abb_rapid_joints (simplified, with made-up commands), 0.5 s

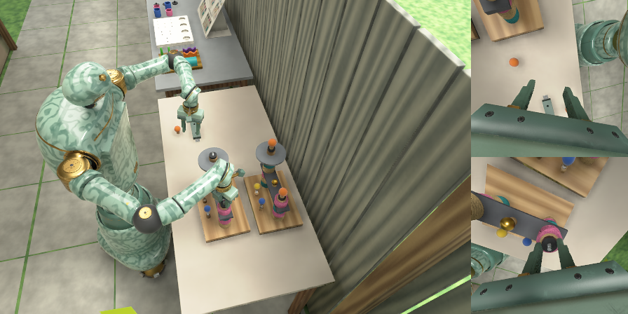R joints 96 36 -87 81 123 -111 30, 570 -218 206, 1 -1 -100, 78 -62 1, 29. L joints 94 45 -82 120 132 -110 8, 403 149 228, -9 -12 -99, -98 21 6, 56. Torso joints 303. Base. Camera 625 -856 1309, -1 62 -79, 100 2 0
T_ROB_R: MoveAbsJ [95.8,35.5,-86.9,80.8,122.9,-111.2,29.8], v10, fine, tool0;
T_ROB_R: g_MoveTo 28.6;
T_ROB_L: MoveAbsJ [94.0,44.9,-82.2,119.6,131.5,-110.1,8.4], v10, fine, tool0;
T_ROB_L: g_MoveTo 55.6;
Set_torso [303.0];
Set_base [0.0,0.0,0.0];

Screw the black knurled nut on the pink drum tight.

T_ROB_R: MoveAbsJ [102.4,35.1,-97.6,80.4,126.2,-103.7,87.5], v100, fine, tool0;
T_ROB_R: g_MoveTo 19.8;
T_ROB_L: MoveAbsJ [94.1,45.0,-82.2,119.6,131.5,-110.1,8.5], v10, fine, tool0;
Set_base [0.0,-0.1,0.0];
